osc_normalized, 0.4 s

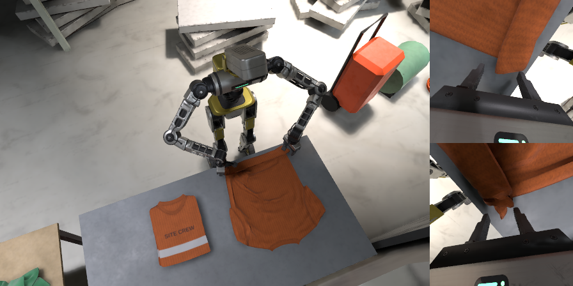R 369 -226 828, -1 0 -100, 94 -34 0, 52. L 391 225 828, 0 0 -100, -98 -17 0, 72. Base. Camera 967 -422 2430, -44 13 -89, 35 94 -4

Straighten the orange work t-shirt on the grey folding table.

[-0.001, 0.000, -0.036, 0.000, 0.000, 0.000, 0.05, -0.002, -0.002, -0.030, 0.000, 0.000, 0.000, -0.30, 0.000, 0.000, 0.000]
